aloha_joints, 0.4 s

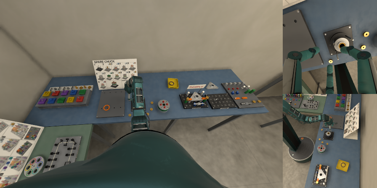R joints -13 30 83 26 -82 140, 565 158 143, 0 0 -100, -56 -83 0, 66, tips 0 -41 153, 36 21 152, -36 21 153. Torso joints 812. Base. Head 8 54. Camera 103 9 837, 57 8 -81, 14 -99 0
[-0.222, 0.518, 1.442, 0.456, -1.423, 2.446, 0.45, 0.000, -0.041, 0.153, 0.036, 0.021, 0.152, -0.036, 0.021, 0.153, 0.812, 0.000, 0.000, 0.000, 0.139, 0.951]

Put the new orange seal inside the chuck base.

[-0.421, 0.529, 1.413, 0.432, -1.391, 2.475, 0.45, 0.000, -0.041, 0.153, 0.036, 0.021, 0.152, -0.036, 0.021, 0.153, 0.812, 0.000, 0.000, 0.000, 0.138, 0.951]
